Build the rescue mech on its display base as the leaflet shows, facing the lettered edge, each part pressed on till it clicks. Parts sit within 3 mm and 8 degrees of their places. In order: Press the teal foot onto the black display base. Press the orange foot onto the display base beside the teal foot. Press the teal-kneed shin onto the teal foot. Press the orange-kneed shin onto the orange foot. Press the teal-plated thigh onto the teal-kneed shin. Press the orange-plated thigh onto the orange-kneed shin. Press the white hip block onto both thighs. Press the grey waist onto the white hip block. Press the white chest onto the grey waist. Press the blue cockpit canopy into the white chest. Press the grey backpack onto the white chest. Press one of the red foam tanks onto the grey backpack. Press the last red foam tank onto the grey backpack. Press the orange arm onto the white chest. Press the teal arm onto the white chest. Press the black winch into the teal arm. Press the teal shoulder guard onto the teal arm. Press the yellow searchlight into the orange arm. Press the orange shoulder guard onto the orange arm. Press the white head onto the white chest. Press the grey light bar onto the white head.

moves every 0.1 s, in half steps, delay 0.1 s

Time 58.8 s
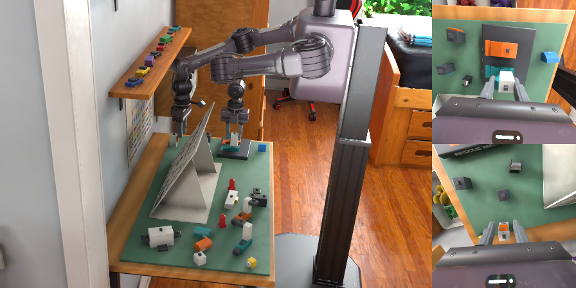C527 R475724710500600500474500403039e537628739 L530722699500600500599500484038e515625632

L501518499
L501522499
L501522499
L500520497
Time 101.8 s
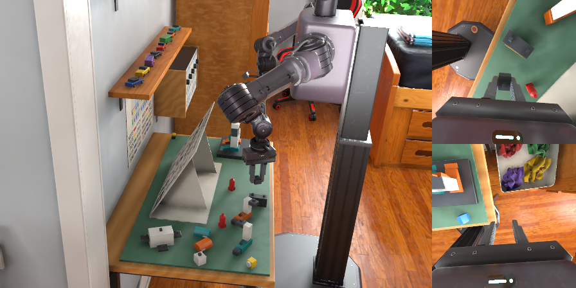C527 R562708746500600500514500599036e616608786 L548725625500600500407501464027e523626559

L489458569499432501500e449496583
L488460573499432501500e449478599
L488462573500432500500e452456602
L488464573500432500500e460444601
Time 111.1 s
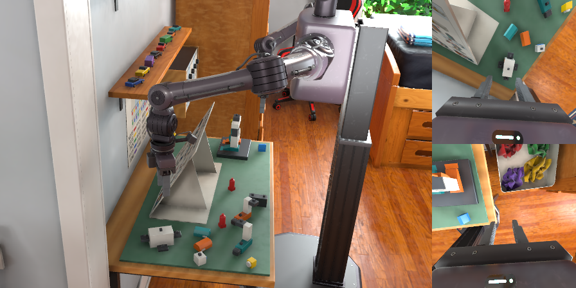C527 R562708746500600500514500599036e617608786 L472694551501600501533500405052e539600540

Re493502499 L497592489500508503500
L497572497
L499550501500502503500
L501532501
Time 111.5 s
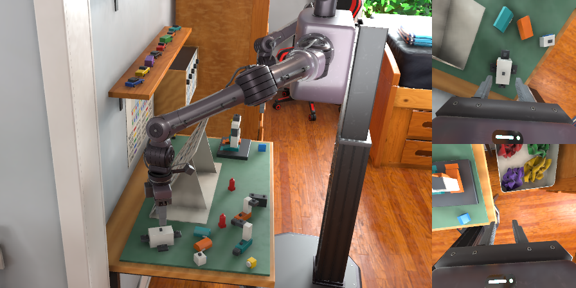C527 R562708746500600500514500599036e617608786 L470717545501600501526500404052e533607544

L500514503
hold
hold
hold
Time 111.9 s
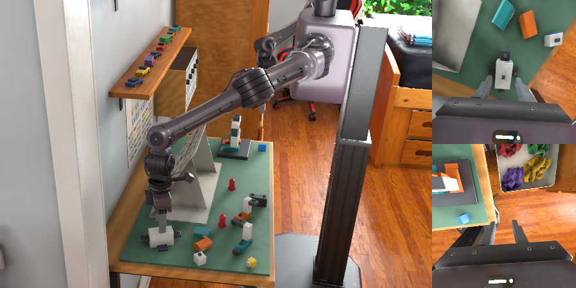C527 R562708746500600500514500599036e617608786 L470722545500600500526500403052e532610545

hold
hold
L503498503
L502496504
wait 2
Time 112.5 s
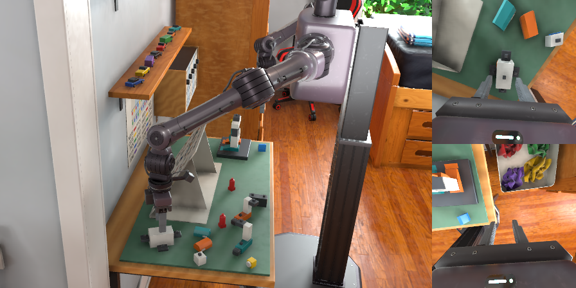C527 R562708746500600500514500599036e617608786 L470722546500600500526500403052e532609545

hold
L503504500
L503512500
L501524499
L501534499
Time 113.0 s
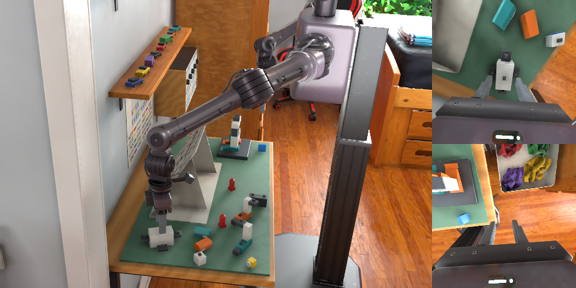C527 R562708746500600500514500599036e617608786 L470724546500600500526500403052e531610546

L503536500
L501532501500500500494
L501522501
L503512500
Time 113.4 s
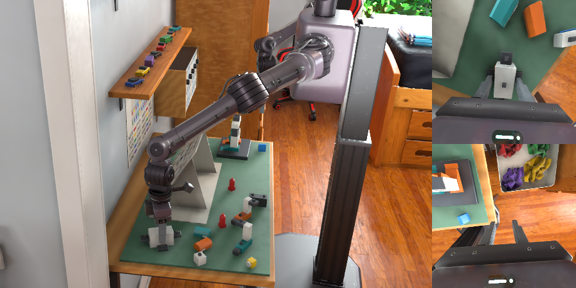C527 R562708746500600500514500599036e617608786 L470731546500600501526500404052e529614549

hold
hold
L501498501499500501494
hold
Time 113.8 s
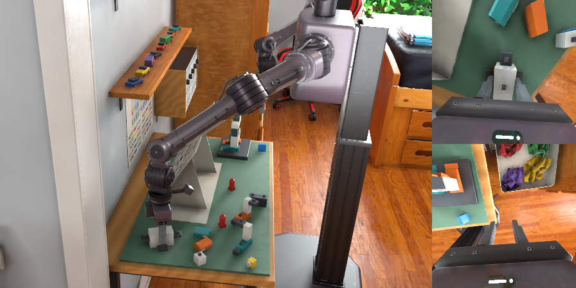C527 R562708746500600500514500599036e617608786 L470733546500600500526500404040e528615549

L501498501500500500494
hold
hold
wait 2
L503484500
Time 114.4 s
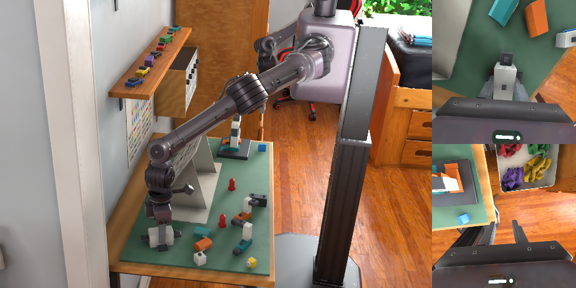C527 R562708746500600500514500599036e617608786 L470733546500600500526500404039e528615549

L503466500
L501438501
L501410501500498500500
L502386507500496500500
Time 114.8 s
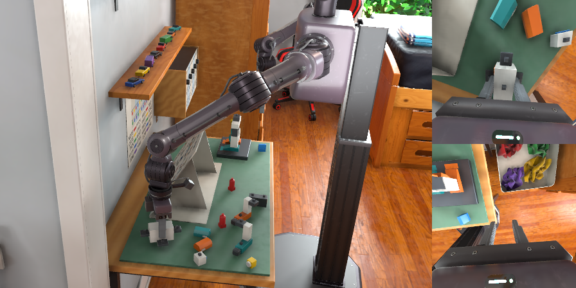C527 R562708746500600500514500599036e617608786 L470726546500600500526500403039e531611546

L505374512501496499500
L507370522501494499500
L509370532499492499500
L509378543499492499500
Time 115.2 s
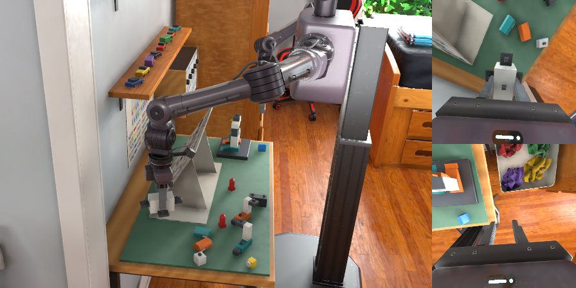C527 R562708746500600500514500599036e617608786 L470699548499600501530501404039e539603539

L511388553500492497500e504464501
L515400567500490497500e496444510
L518412578501488499500e492432517
L523424588500486500500e491434522
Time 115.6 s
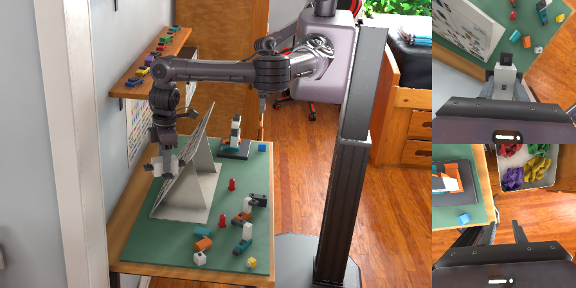C527 R562708746500600500514500599036e616608786 L472675560500600500536500407039e542594539

L529434602499484499500e487442526
L537448614500482497500e480452531
L542462621501482499500e476462532
L543472622501482501500e474466535
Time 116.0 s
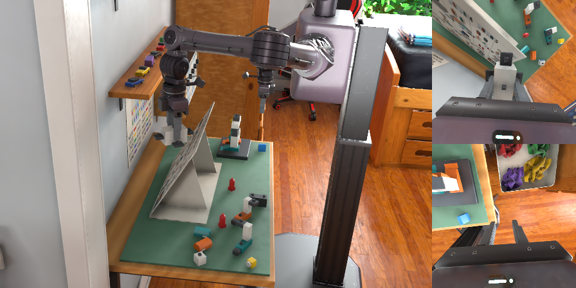C527 R562708746500600500514500599036e616608786 L478661582500600500547500412039e540582543

L549478622501482499500e473458543
L556484620501480499500e470460548
L560488619501480499500e470460554
L564492617503480500500e472460561
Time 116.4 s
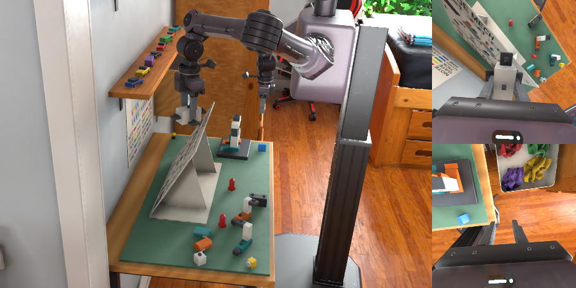C527 R562708746500600500514500599036e616608786 L487656605500600499557500418039e534573552

L567494614503478500500e470466567
L568498613501476499500e464476573
L568502613501476499500e460484580
L567506614503476500500e461490588
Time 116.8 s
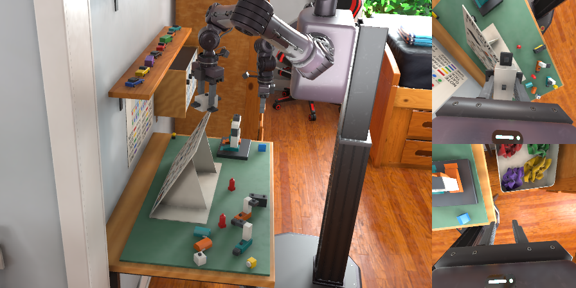C527 R562708746500600500514500599036e616608786 L502655633500600499572500430039e528566566

L566510615503476500500e461494600
L564514617501476499500e463502610
L561518617501476499500e471508616
L554524616503474500500e479516619
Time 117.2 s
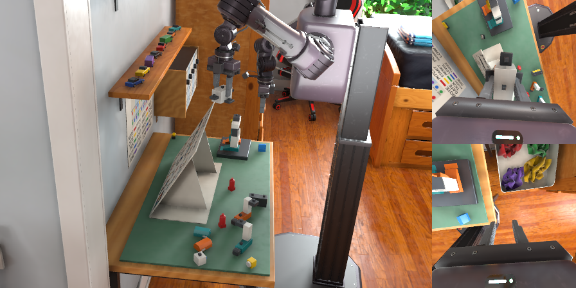C527 R562708746500600500514500599036e616608786 L516657658500600499584500445039e520564588

L549528616503474500500e486522620
L543536614503474500500e495530622
L537544611503472500500e505538620
L531556606503474500500e510548614
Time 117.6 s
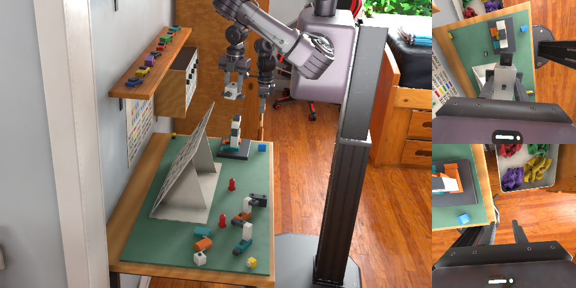C527 R562708746500600500514500599036e616608786 L526663684500600499593500463039e517568615

L525570592503476500500e510564600
L516576569503480500500e507570576
L511574539503486500500
L505560518501492501500
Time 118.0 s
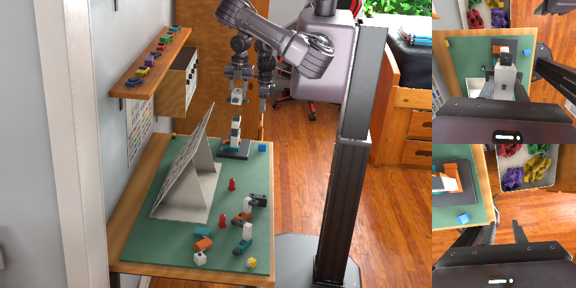C527 R562708746500600500514500599036e616608786 L532678704500600499598500481039e519580636

L502540504501496501500
L501522499
hold
hold
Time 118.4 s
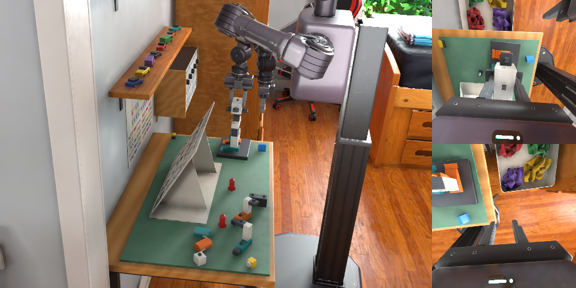C527 R562708746500600500514500599036e616608786 L532688707500600500599500485039e519587640

L501498499
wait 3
L503498494
hold
L501498496
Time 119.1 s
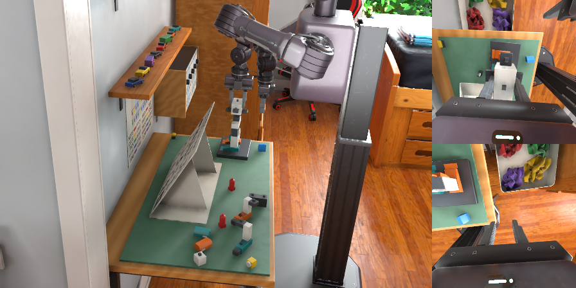C527 R562708746500600500514500599036e616608786 L532688707500600500599500484039e519587640

hold
hold
L501506499
L500512497
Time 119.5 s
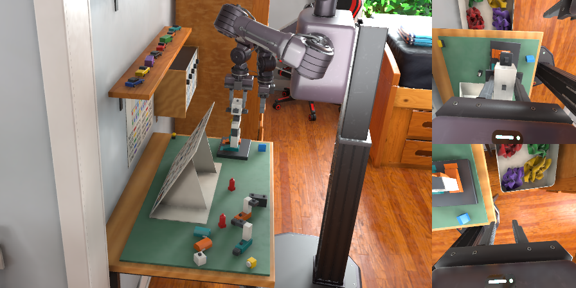C527 R562708746500600500514500599036e616608786 L532689706500600500599500484039e519587640

L500514497
L503516497
L503518497
L501520496
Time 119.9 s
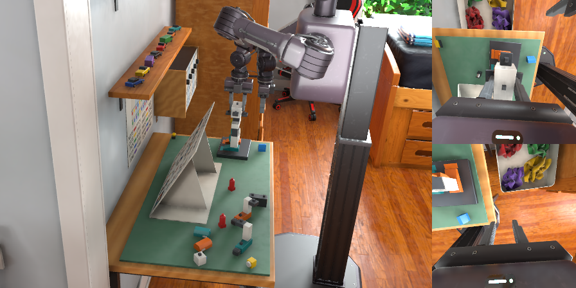C527 R562708746500600500514500599036e616608786 L532692706500600500599500484039e519589641

L501516499
L501522499
hold
hold
